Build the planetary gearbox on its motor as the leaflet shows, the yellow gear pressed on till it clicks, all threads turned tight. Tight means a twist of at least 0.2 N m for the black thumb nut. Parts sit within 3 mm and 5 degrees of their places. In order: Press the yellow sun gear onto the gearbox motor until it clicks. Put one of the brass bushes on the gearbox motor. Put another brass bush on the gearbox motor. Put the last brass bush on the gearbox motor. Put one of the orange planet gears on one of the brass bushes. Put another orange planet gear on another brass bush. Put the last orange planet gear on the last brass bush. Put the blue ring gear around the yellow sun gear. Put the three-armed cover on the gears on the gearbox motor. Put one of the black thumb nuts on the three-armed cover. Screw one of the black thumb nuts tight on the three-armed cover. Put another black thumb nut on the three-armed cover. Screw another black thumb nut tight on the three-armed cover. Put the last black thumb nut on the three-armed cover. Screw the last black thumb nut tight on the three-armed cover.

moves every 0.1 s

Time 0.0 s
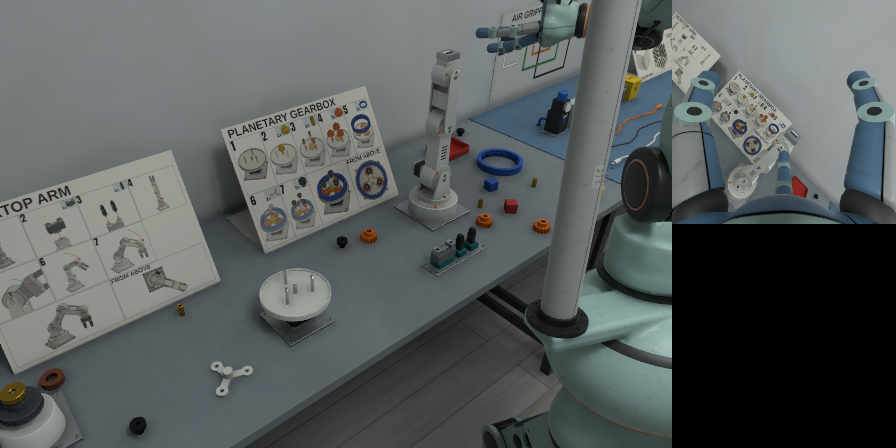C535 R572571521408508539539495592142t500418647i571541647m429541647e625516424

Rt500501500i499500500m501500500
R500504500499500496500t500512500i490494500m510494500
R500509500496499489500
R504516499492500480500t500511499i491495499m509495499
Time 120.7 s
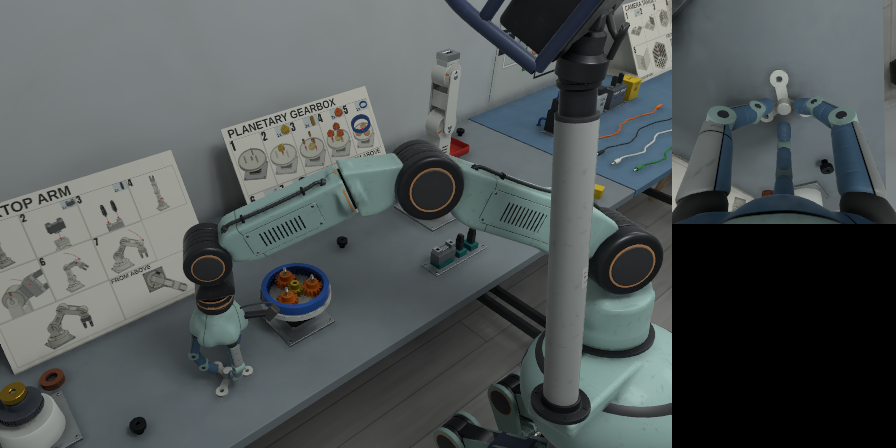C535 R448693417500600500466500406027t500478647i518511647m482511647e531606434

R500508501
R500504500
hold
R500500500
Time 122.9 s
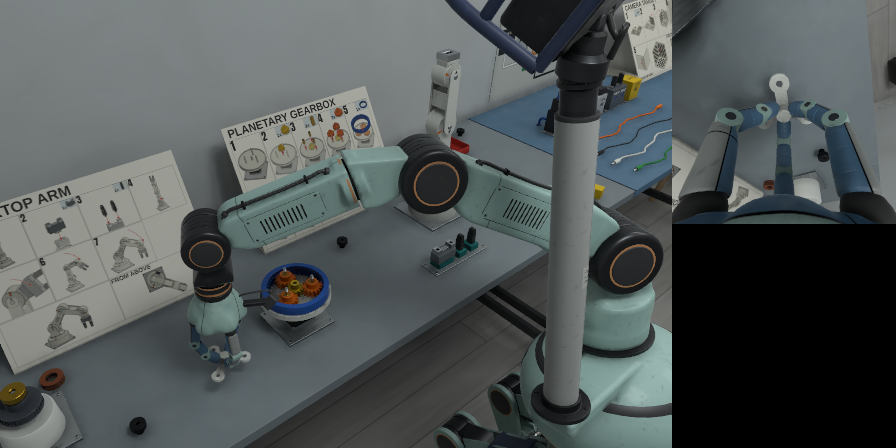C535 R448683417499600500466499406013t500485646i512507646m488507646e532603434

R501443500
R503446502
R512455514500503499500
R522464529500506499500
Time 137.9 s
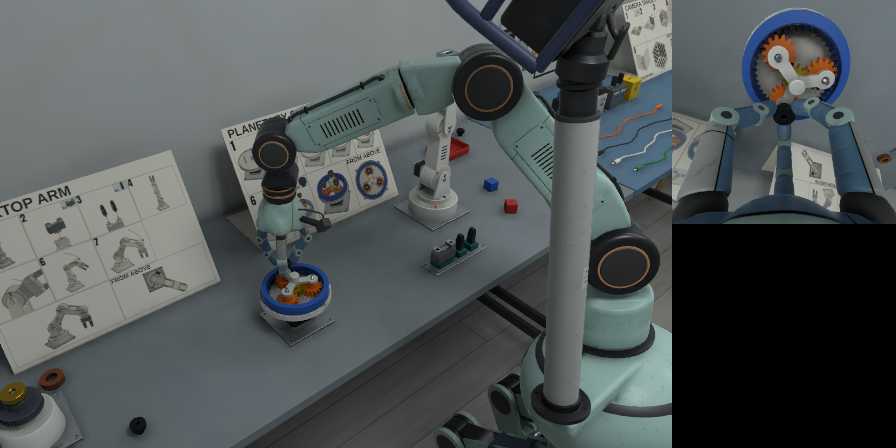C535 R472668460500600500411500454020t500482646i516509646m484509646e555576456

R500500500499552500500
R501500500500552500500
R500500500500552500500
R500500500499552500500
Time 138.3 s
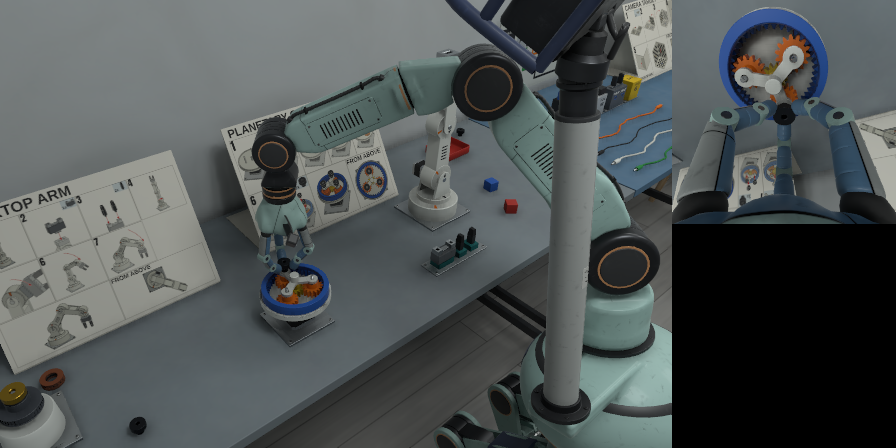C535 R472668460500600500405500531020t500482646i516509646m485509646e555576456

R500499500499552500500
R500500500499551500500i487494494
R500500500499552500500
R500499500499552500500
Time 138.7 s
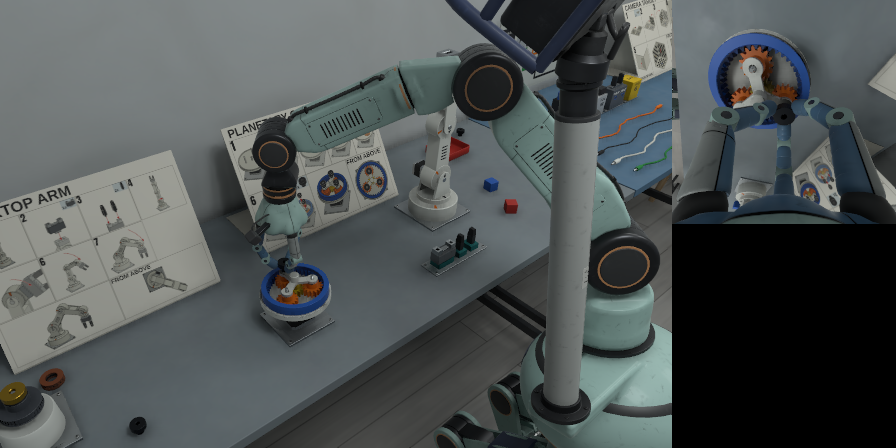C535 R472668460500600500454500589020t500482646i516509646m485509646e555576456

R500500500500552500500
R500500500500552500500
R500499500499553500500
R500499500499553500500
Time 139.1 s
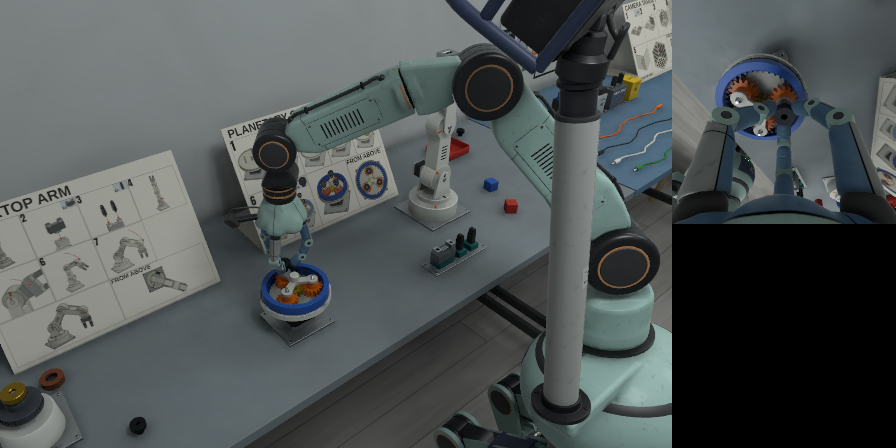C535 R472668460500600500531500595020t500482646i516509646m484509646e555576456

R500500500499552499500
R500500500499552499500
R500499500500549500500
R500499500500530500500
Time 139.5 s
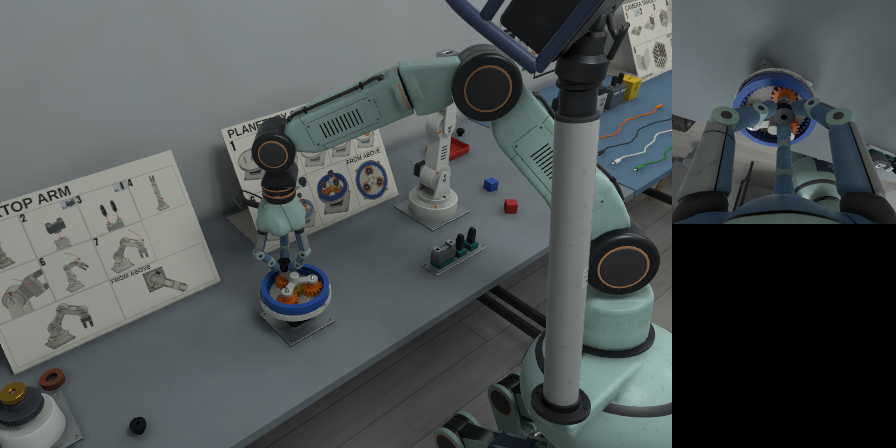C535 R472668460500600500588500547020t500482646i516509646m484509646e555576456

R501499500500511500500
hold
hold
R500499500t500507497i491495496m508495496
R500498500t500503499i497498499m503498499
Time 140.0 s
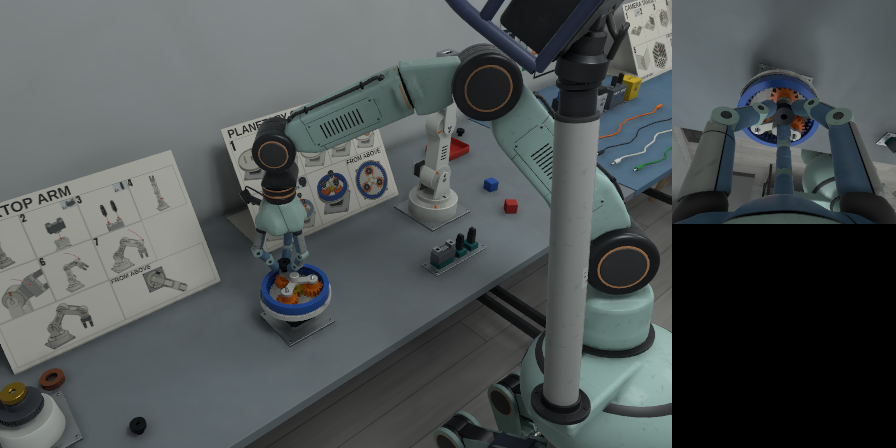C535 R472668460500600500592500538021t500482646i516509647m484509646e555576456

R500497500500498500500t500499500i501500500m499500500
R500496500500494500500t500497500i503502500m497502500
R500496500500484500500t500497499
R500498500500472500500t500498500
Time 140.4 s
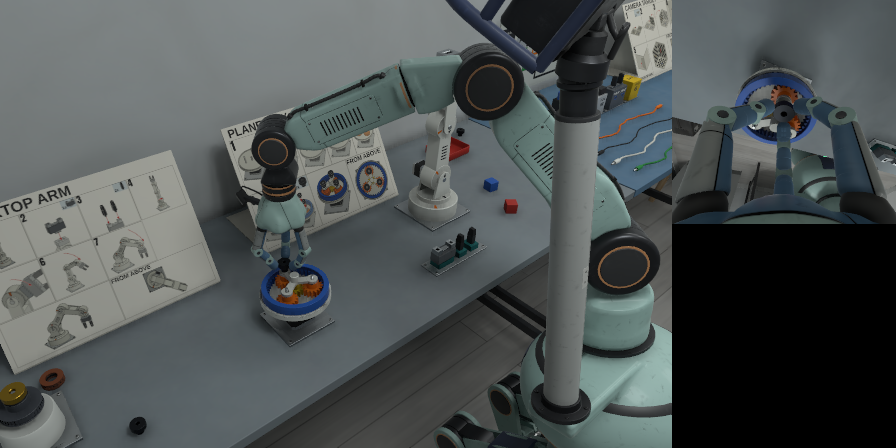C535 R472667460500600500584500553027t500479646i519511647m482510646e555576456

R500500500501458500500i502501500m498501500
R500500500501447501500t500499501
R500500500500444501500m499501500
R500500500500443500500t500499500
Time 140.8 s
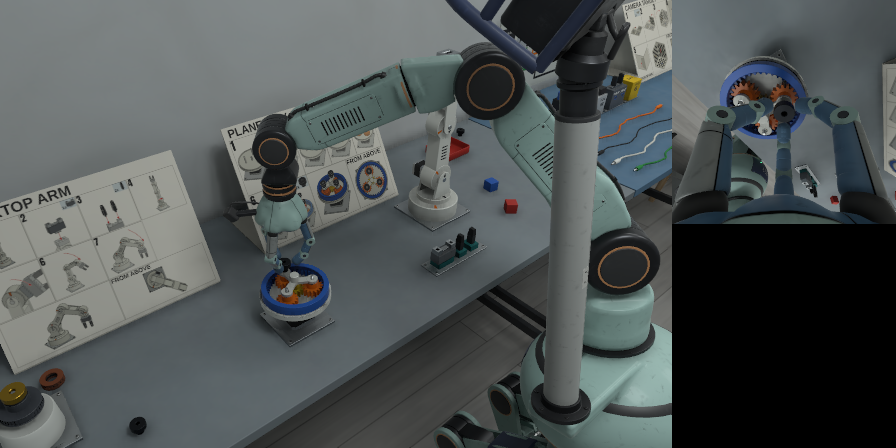C535 R472667460500600500522500598030t500477647i520512647m480511646e555576456

R500500500501442500500
R500500500501443500500
R500500500501442500500
R500500500500442500500
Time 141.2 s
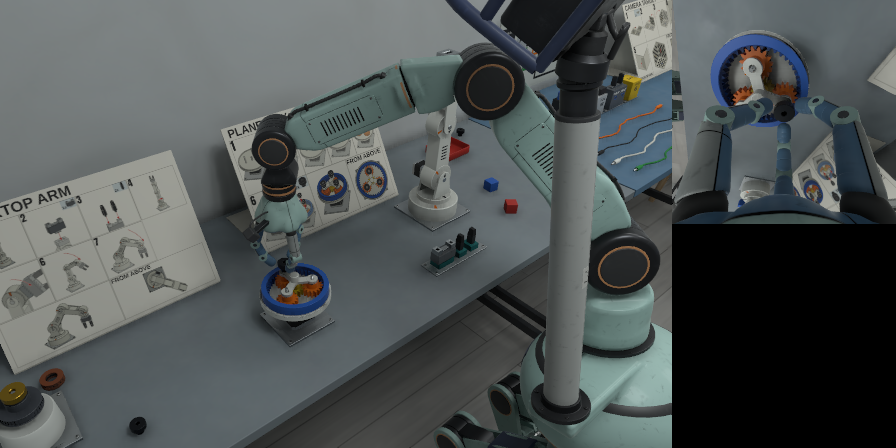C535 R472667460500600500440500580030t500477646i520512647m480512646e555576456

R500500500500443500500
R500500500501443500500
R500500500501441500500
R500500500500442500500
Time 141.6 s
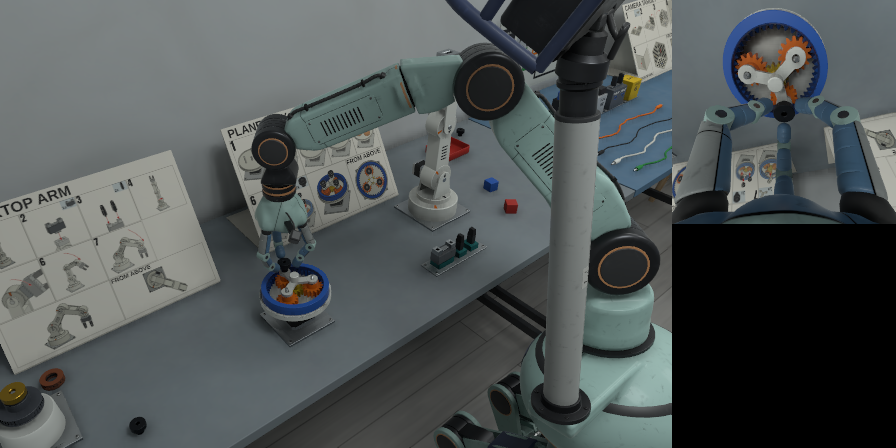C535 R472667460500600500400500504030t500477646i520512647m480512646e555576456

R500500500500443500500
R500500500501443501500
R500500500501443501500
R500500500501443500500
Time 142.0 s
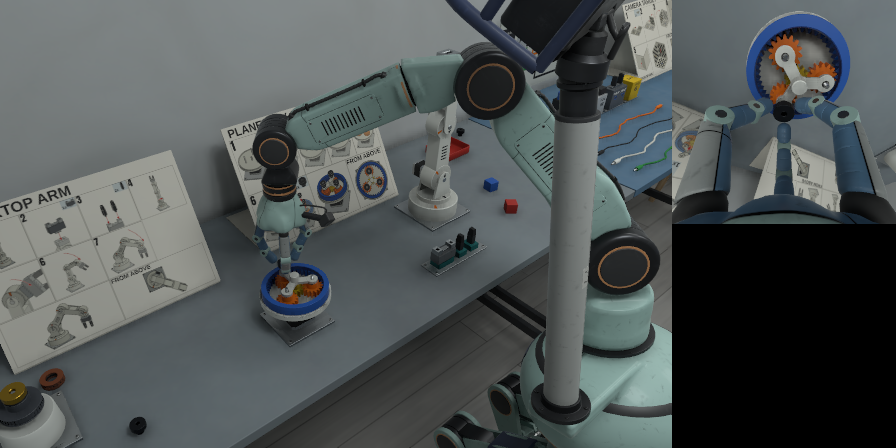C535 R472667460499600500431500427030t500477646i520512647m480512646e556576456

R500500500501442500500
R500500500501443500500
R500500500501443500500
R500500500500443500500
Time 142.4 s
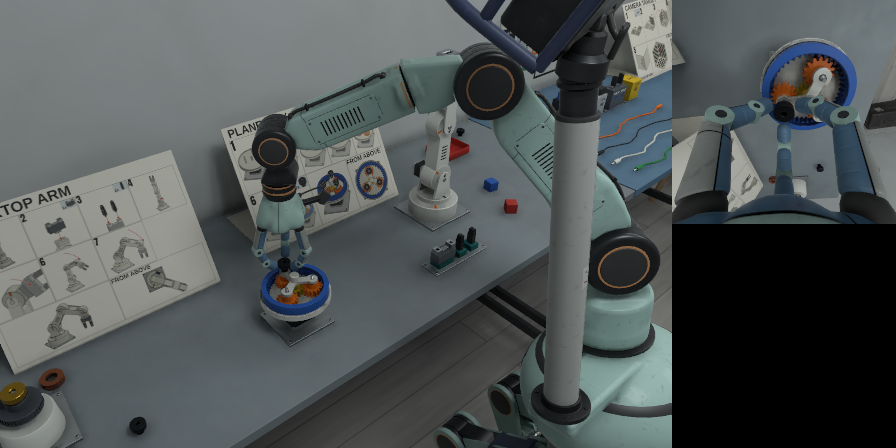C535 R472667460500600500511500401030t500477646i520512647m480512646e555576456

R500500500500442500500
R500500500501442500500
R500500500501441501500
R500501500501445501500
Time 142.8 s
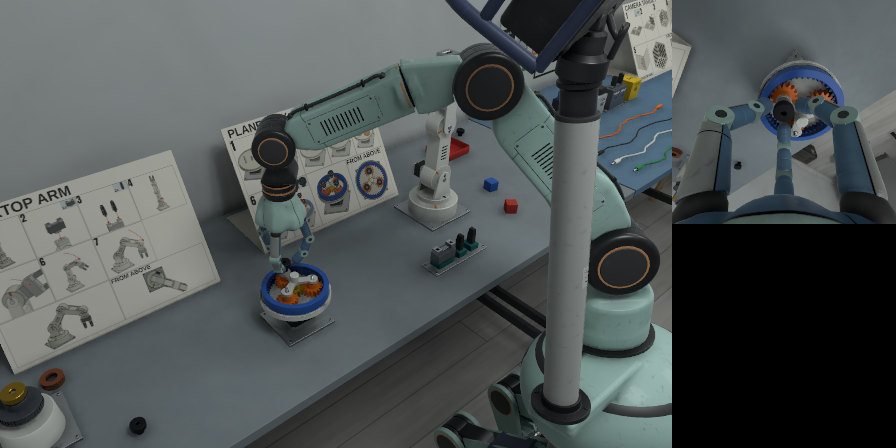C535 R472667460500600500583500445030t500477646i520512647m480512646e555576456

R500503500500458500500
R500505500500475500500
R500503500500488500500
hold
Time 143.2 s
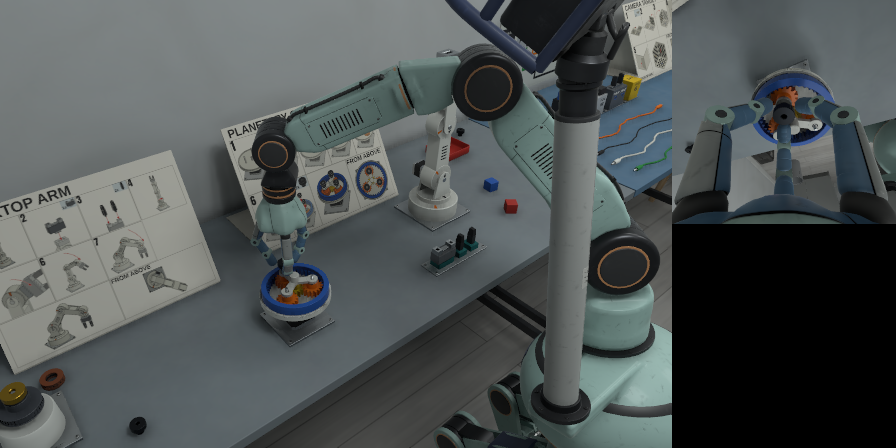C535 R472668460500600500597500475030t500477646i520512647m480512646e555576456

R500500500
hold
Rt500504500i495497500m504498500
hold
Rt500504500i495497500m504498500
Rt500505500i499499499m504497500
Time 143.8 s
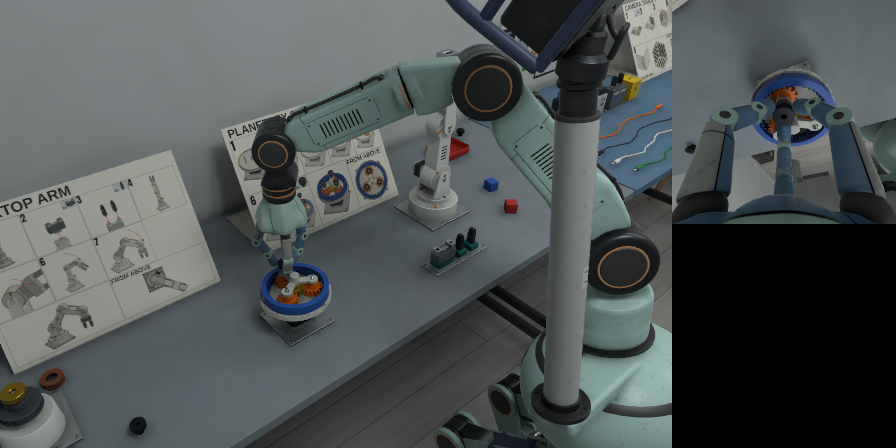C535 R472668460500600500597500475023t500481647i517510647m483510647e555576456

Rt500502499i496498498m502498499
Rt500505498i491495496m507496497
Rt500506497i489494495m509495495
hold
R500500500500504500500m508495496
R500500500500522500500t500506497
R500500500500542500500
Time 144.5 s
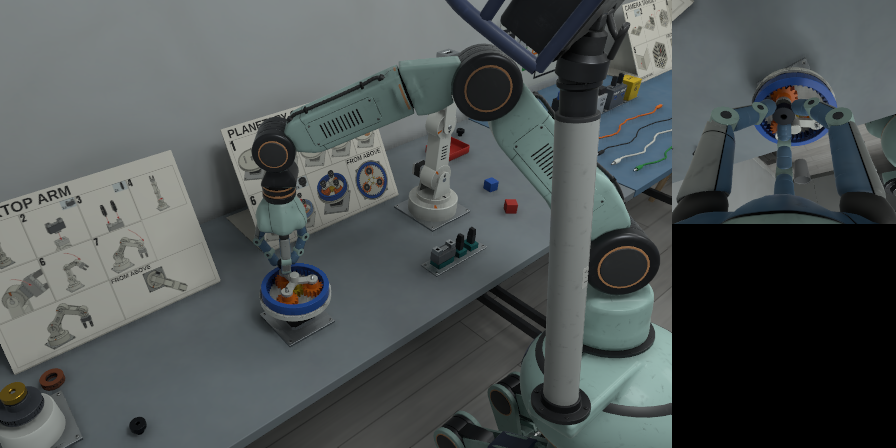C535 R472668460500600500592500461021t500481646i516509647m484510646e555576456

R500500500500552500500
R500500500499553500500t500508497i489494495m509494495
R500500500499553500500t500509496i488493494m511493494
R500500500499553499500i487493493
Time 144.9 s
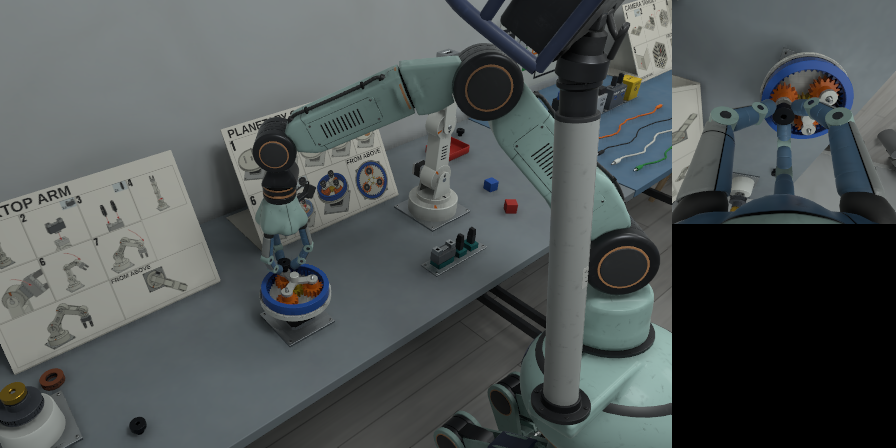C535 R472668460500600500537500407021t500481646i516509647m484509646e555576456

R500500500499553499500
R500500500500553500500
R500499500500553500500i488493494
R500499500499554500500
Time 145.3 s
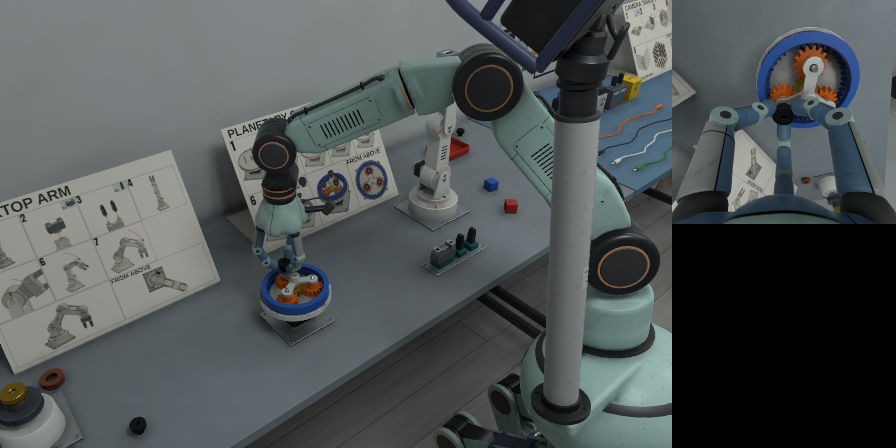C535 R472668460500600500460500408021t500481646i515509646m484509646e555576456

R500500501499554500500
R500499500499553499500
R500499500499553499500
R501500500500554500500
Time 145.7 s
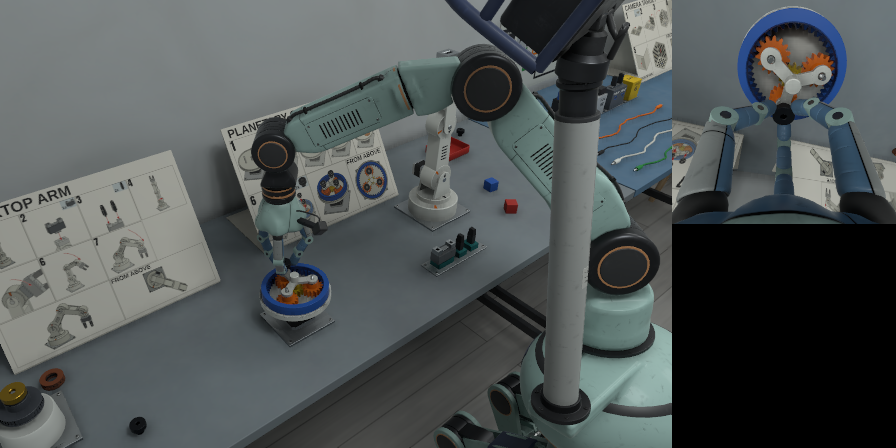C535 R472668460500600500406500466021t500481646i516509647m484509646e555576456

R501499500500554500500
R500499500499554500500
R500500500499554500500
R501499500499552500500
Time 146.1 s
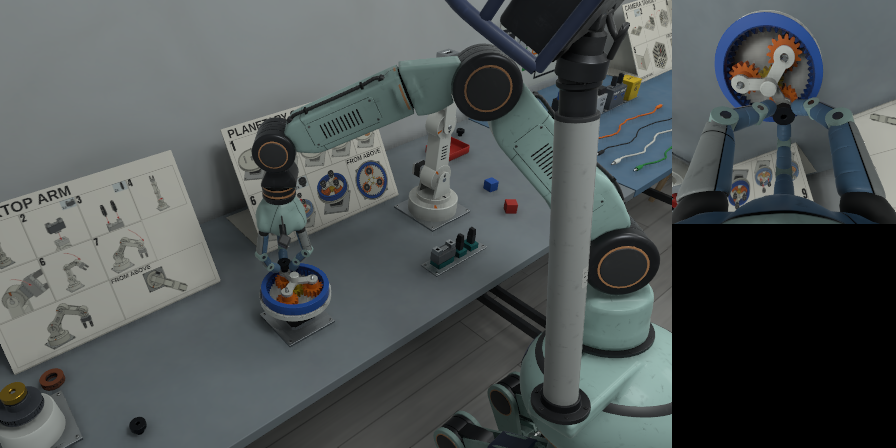C535 R472668460500600500410500545021t500481646i516509647m484509646e555576456

R501499500499553500500
R500499500499554500500
R500499500500553499500
R501499500500553499500
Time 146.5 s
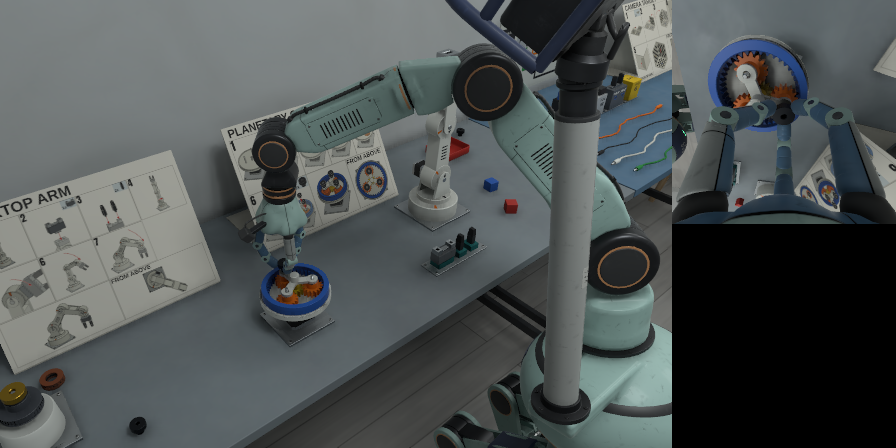C535 R472668460500600500470500595021t500481646i516509647m484509646e555576456

R501499500499554500500
R500499500499553500500
R500499500500553500500
R500499500500553500500
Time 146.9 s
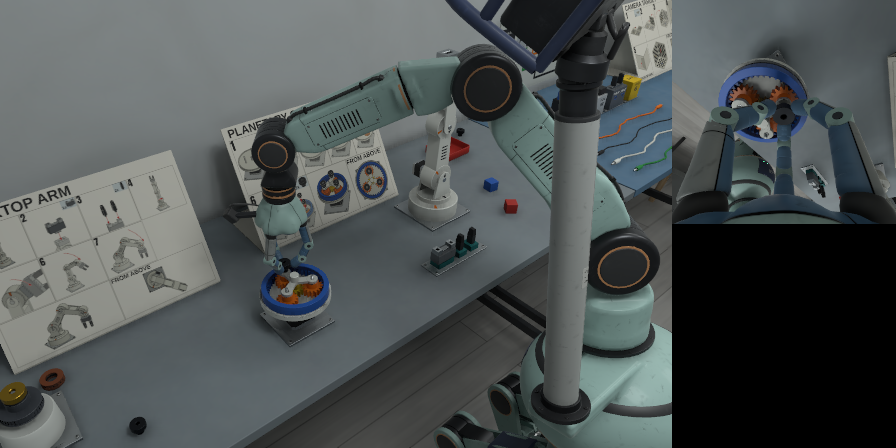C535 R472668460500600500548500588021t500481646i516509647m484509646e555576456

R500499500499553500500
R500499500499549500500
R500499500500531500500
hold
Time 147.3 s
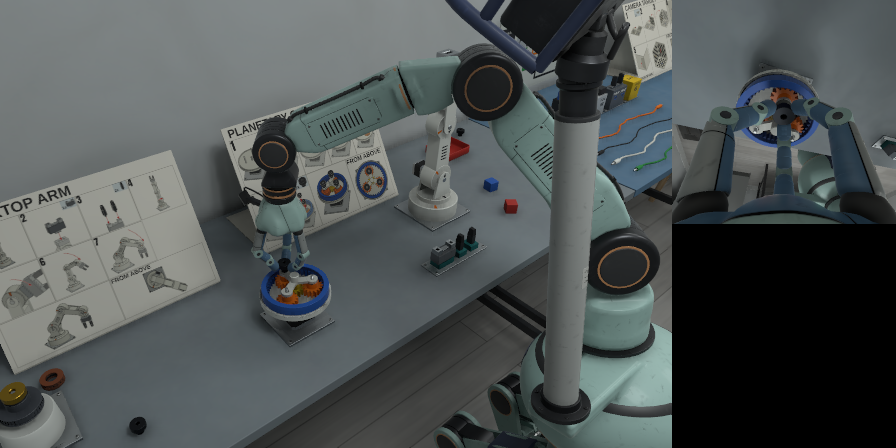C535 R472668460500600500592500539021t500481646i516509647m484509646e555576456

Rt500507497i489495495m510494495
R500499500500500500500t500506498i491496496m508495496
hold
Rt500504498i493496497m506496497
Rt500502499i498499499m502499499
R500498500t500499500i501500500m499501500
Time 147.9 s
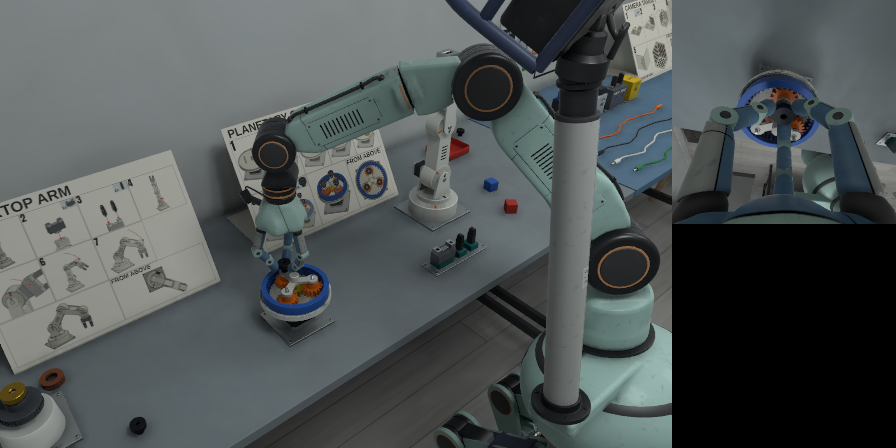C535 R472668460500600500593500538023t500480646i516510647m483510646e555576456

R500497500500498500500t500497500i503502500m498502500
R500496500500494500500m498501500
R501497500500484500500
R500499500500472500500i502501500
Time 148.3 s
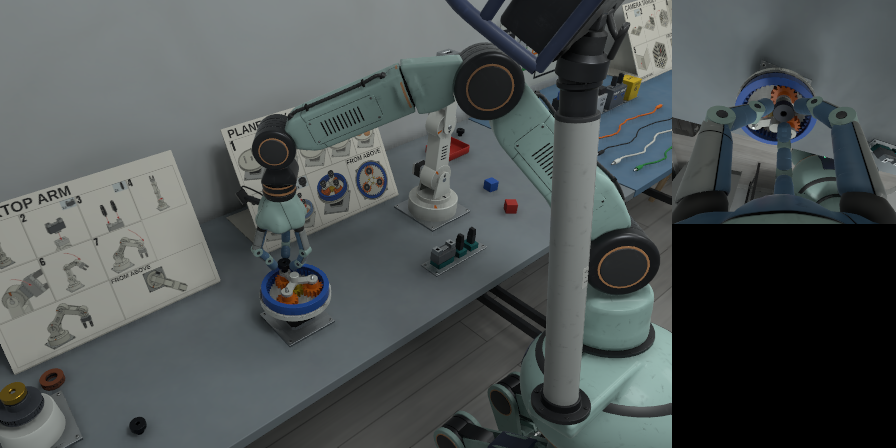C535 R472667460500600500585500553028t500478646i519511647m481511646e555576456

R500500500500458500500t500499500m499501500
R500500500501447500500m499501500
R500500500501442501500
R500500500500442500500m499500500
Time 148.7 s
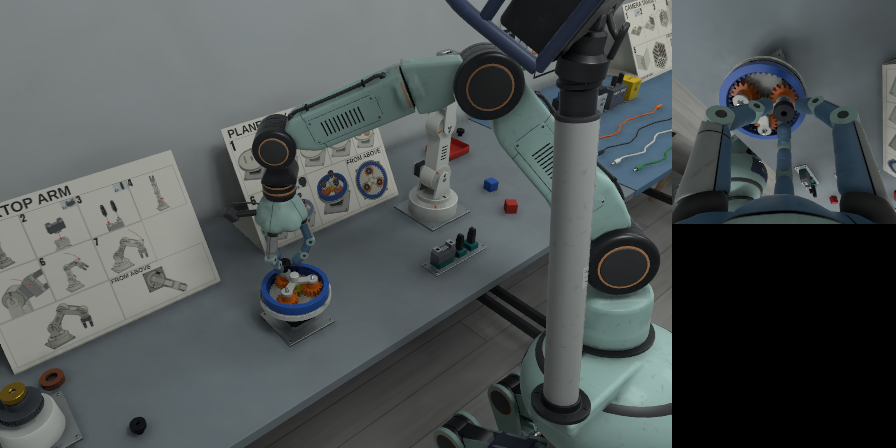C535 R472667460500600500522500598030t500477646i520512647m480512646e555576456

R500500500500442500500
R500500500501443500500
R500500500501443501500
R500500500500443500500
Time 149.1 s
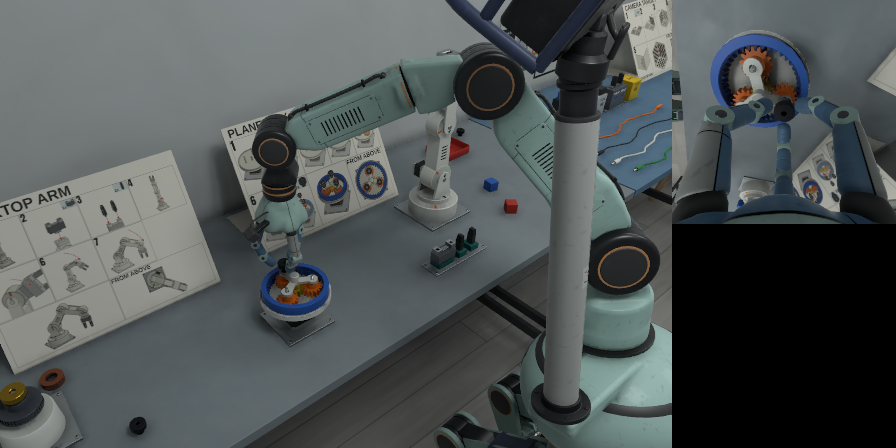C535 R472667460500600500440500580030t500477646i520512647m480512646e555576456

R500500500500443500500
R500500500501442500500
R500500500501442500500
R500500500500443500500
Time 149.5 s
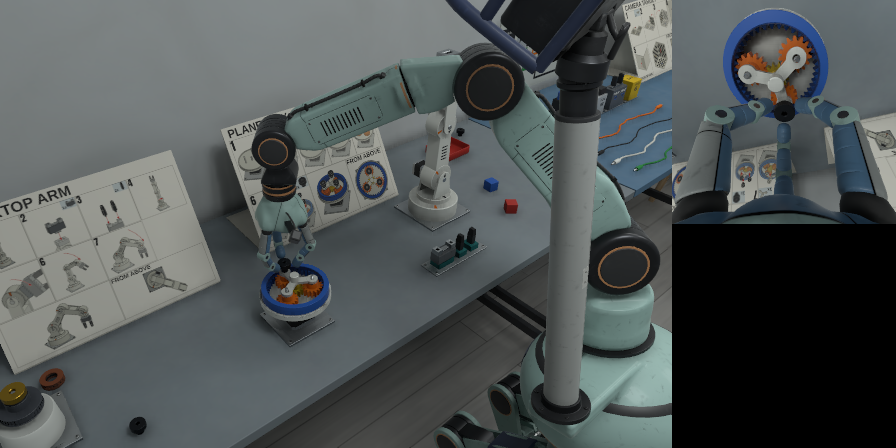C535 R472667460500600500400500505030t500477646i520512647m480511646e555576456

R500500500500444500500
R500500500501442501500
R500500500501443501500
R500500500501443500500
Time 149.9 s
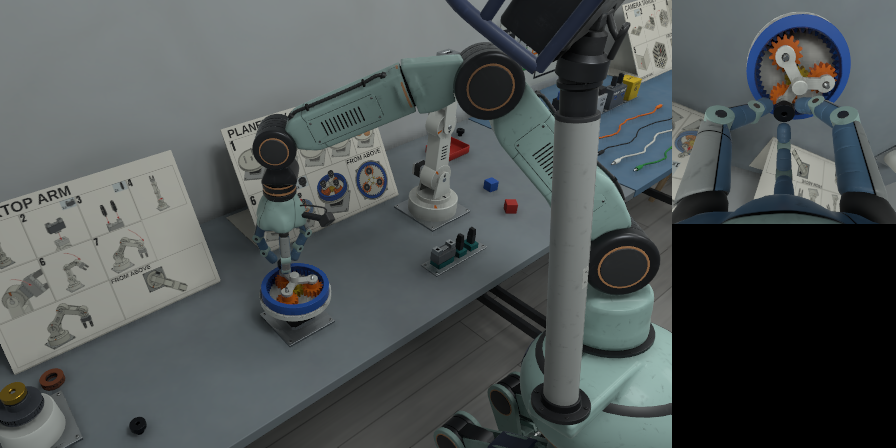C535 R472667460500600500431500427030t500477646i520512647m480511646e556576456

R500500500501442500500
R500500500500442500500
R500500500500442500500
R500500500501443500500
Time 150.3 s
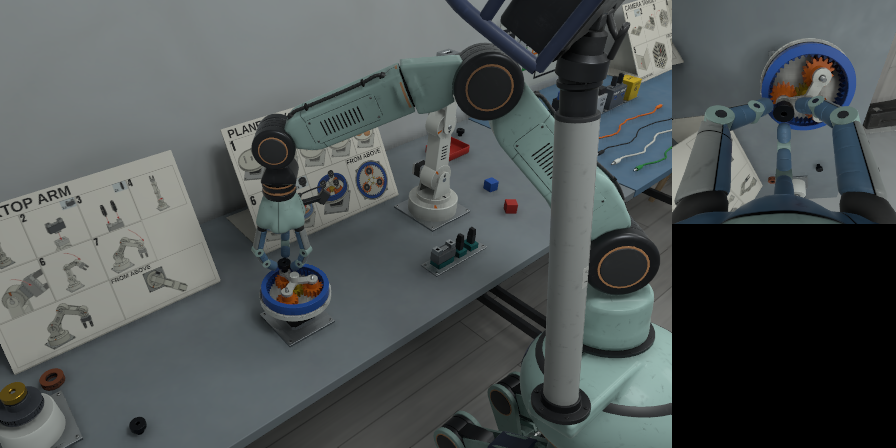C535 R472667460500600499512499401030t500477646i520512647m480511646e555576456

R500500500501442501500
R500500500501443501500
R500500500501442500500
R500500500501446500500
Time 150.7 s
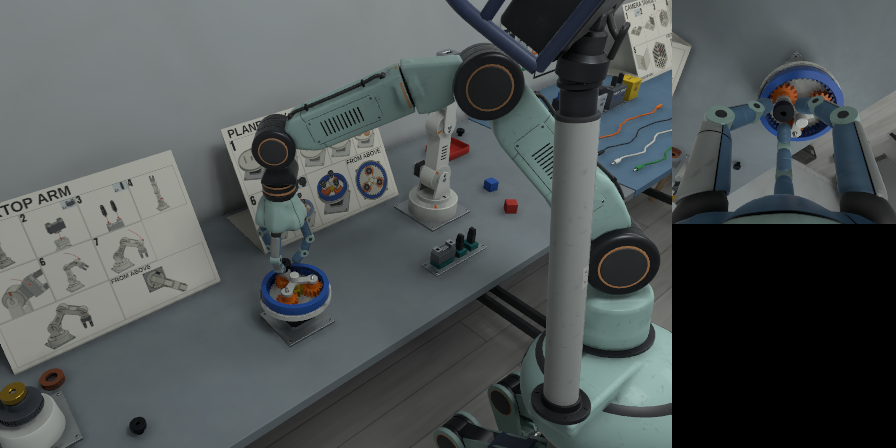C535 R472667460500600500583500444030t500477646i520512647m480511646e555576456

R500503500500459500500
R500505500500474500500
R500504500500488500500
hold
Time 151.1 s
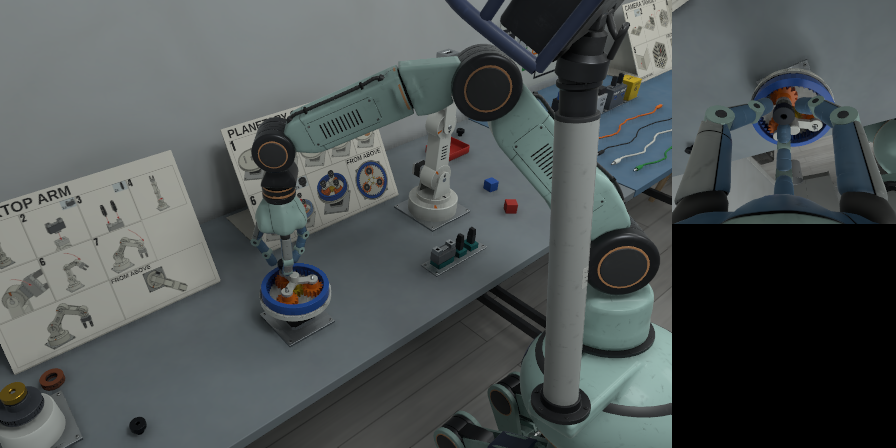C535 R472668460500600500597500475030t500477646i520512647m480511646e555576456

hold
hold
Rt500504500i495497499m504498500
hold
Rt500504500i495497500m504498500
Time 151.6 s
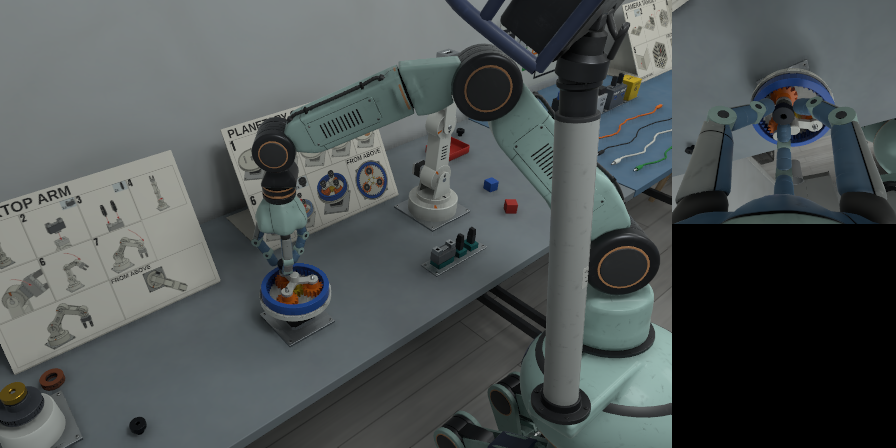C535 R472668460500600500597500474025t500479646i517510646m482510647e555576456

Rt500499500i499499500m504498500
Rt500502499i497498499m503498499
Rt500506497i493496496m508496496
Rt500510496i489494494m510494494
Rt500507498i492495496m508495496
R500500500500503500500t500506498
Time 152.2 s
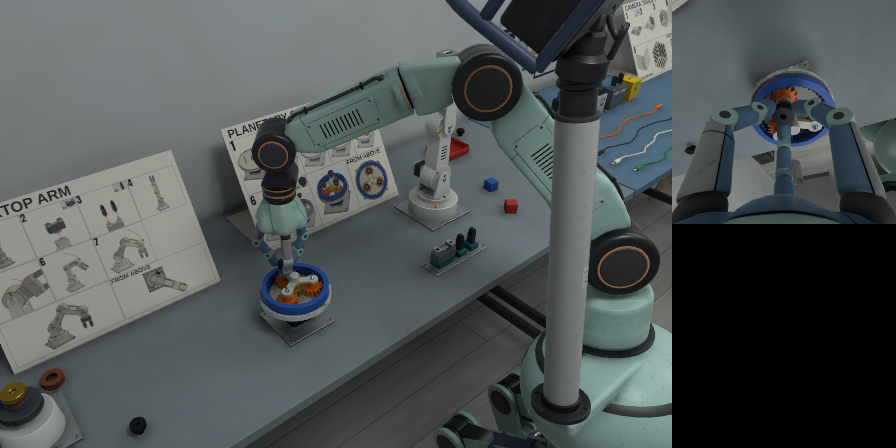C535 R472668460500600500597500474021t500481646i516509646m484509646e555576456

R500500500500521500500
R500500500500541500500
R500500500499550500500t500507497i491496496
R500500500499552500500t500508497i490496495m509493495
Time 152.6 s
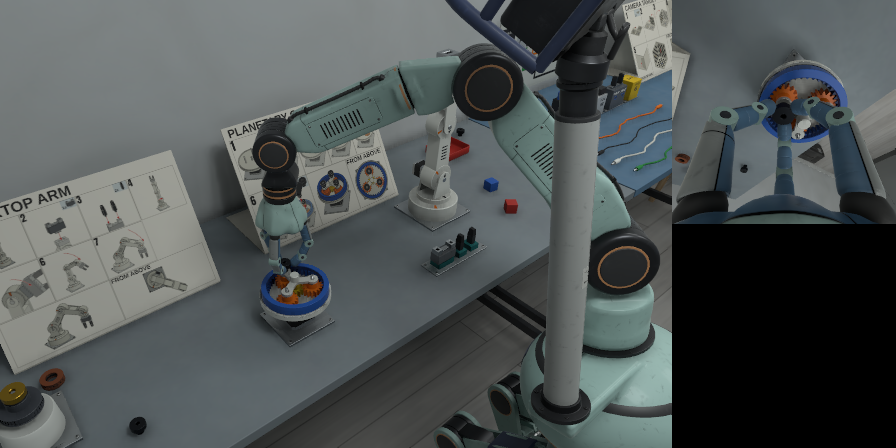C535 R472668460500600500564500423021t500481646i516508646m484510646e555576456

R500500500500552500500t500509496i488495494m510492494
R500500500500551499500
R500500500499551500500
R500500501499552500500
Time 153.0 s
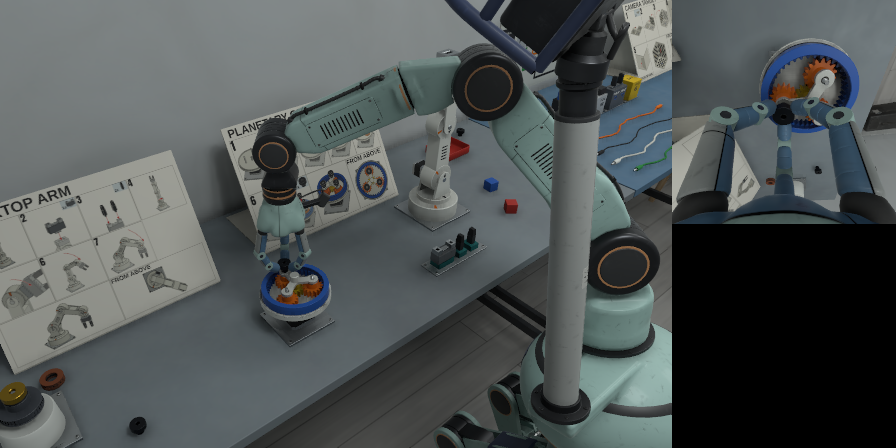C535 R472668460500600500492500400021t500481646i516508646m484510646e555576456

R500499501499553500500
R500499500499551499500
R500499500499551499500
R500500500500552500500
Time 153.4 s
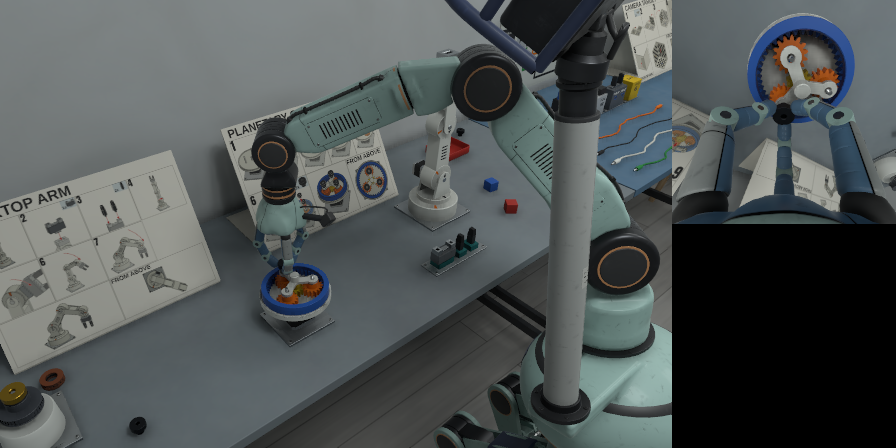C535 R472668460500600500424500435021t500482646i516508646m484510646e555576456

R500499500500551500500
R501499500499552500500
R501500501499551500500
R501499500499552500500
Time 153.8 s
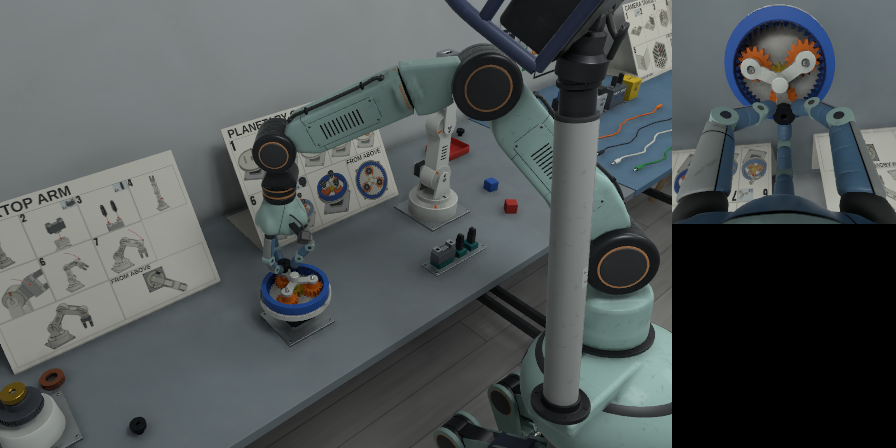C535 R472669460500600500400500507021t500482646i516509646m485510646e555576456

R500499500499552500500i487495494m510491494
R500499500499553499500
R501499500500551499500
R501499500500552500500
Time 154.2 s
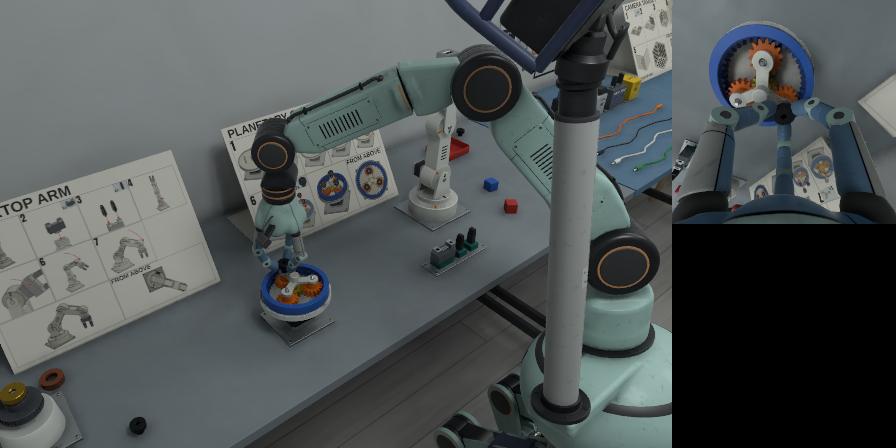C535 R472669460500600500435500576021t500482646i516509646m484510646e555576456

R501499500499552500500
R501499500499551500500
R500499500500551500500
R500499500500552500500
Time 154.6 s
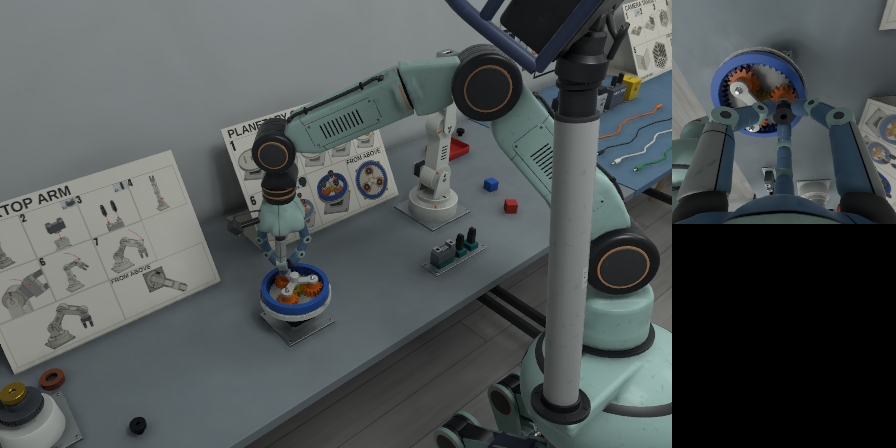C535 R472669460500600500506500600021t500482646i516509646m484510646e555576456

R501499500499552500500
R501499500499552500500
R500499500500552500500
R500499500500548500500
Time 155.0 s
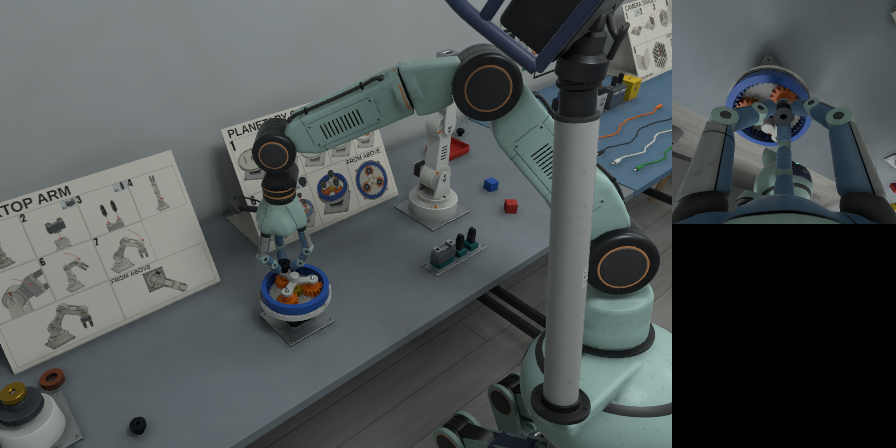C535 R472669460500600500574500567021t500481646i516509646m484509646e555576456

R500499500499531500500
hold
Rt500507497i489497495m508492495
Rt500505498i491498496m506493497
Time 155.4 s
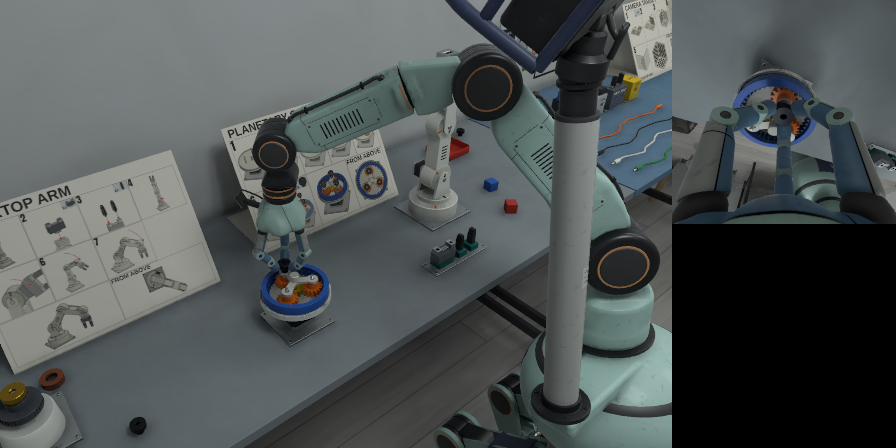C535 R472669460500600499585501552021t500481646i515509646m484509646e555576456

hold
hold
R501499499
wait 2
R500498499t500505498i494497497m506496497
R500497499t500502499i498499499m502499499
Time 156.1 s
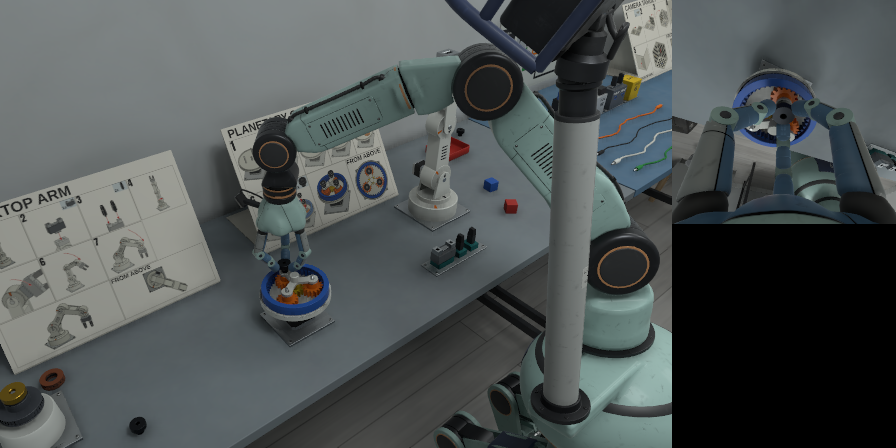C535 R472668460500600499585501553021t500481646i515510646m483508646e555576456

R500496499500498500500t500499500i501500500m499501500
R500496500500495500500t500496500i502501500m497501500
R501497500501484500500m497501500
R500498500501472500500t500498500m498501500
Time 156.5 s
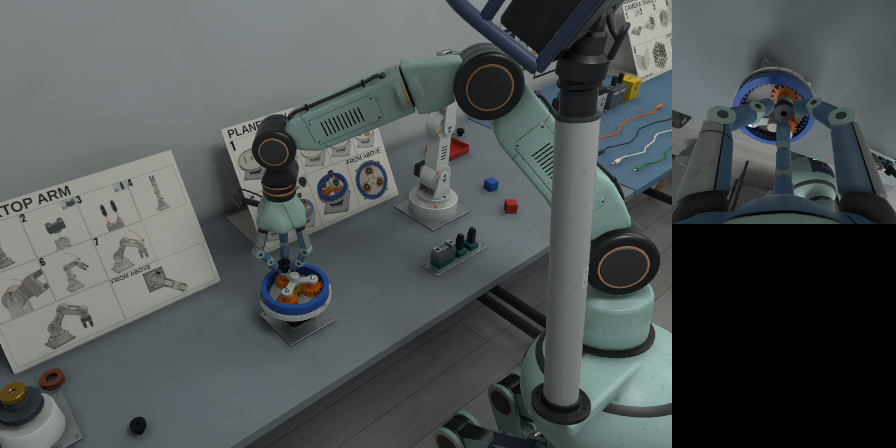C535 R472667460500600500578500562027t500478646i517511646m481510646e555576456

R500499500500458500500
R500499500500448500500i501501500m499501500
R500500500501444500500i502501500
R500500500501443500500
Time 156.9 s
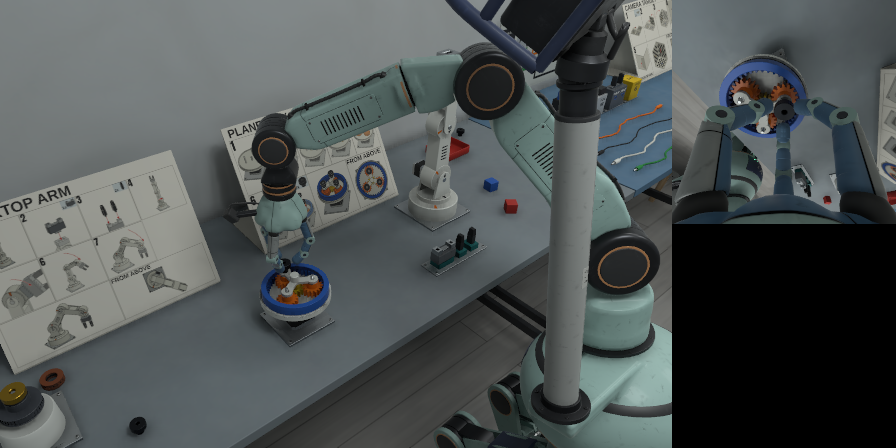C535 R472667460500600500517500598029t500477646i518512646m480511647e555576456

R500500500500443500500t500499500i502500500m500501500
R500500500500443500500
R500500500500443501500
R500500500500443501500
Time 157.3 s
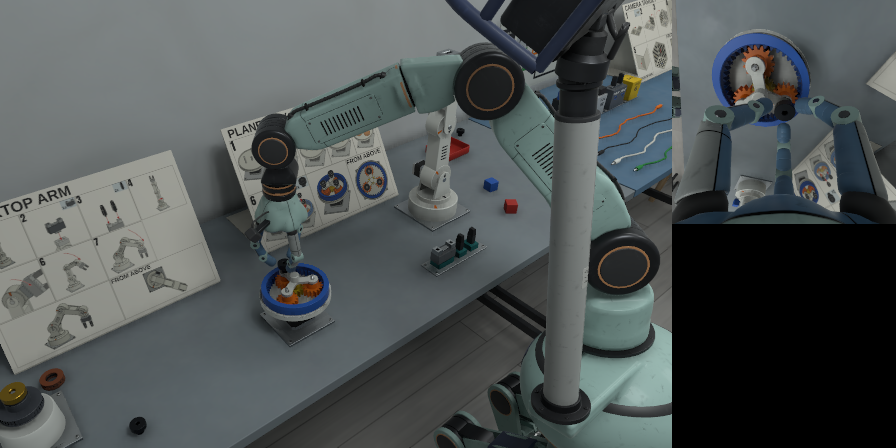C535 R472667460500600500436500577031t500476646i520512646m480511647e555576456

R500500501501443500500
R500500500501443500500
R500500500501443500500
R500500500501443500500
